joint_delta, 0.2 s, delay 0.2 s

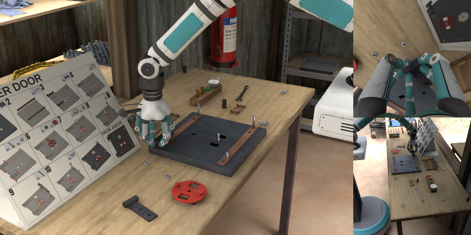R joints -21 53 83 0 45 110, 639 220 66, 0 0 -100, 2 -100 0, 28, tips 0 -18 144, 26 -4 146, 21 13 144, -19 11 144, -24 -5 146. Torso joints 788. Base. Camera -25 1143 704, 48 -76 -44, -85 -52 -3

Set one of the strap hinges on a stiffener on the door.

R500506499499495500485t500510494i471493485m472497489r528497489l529492484
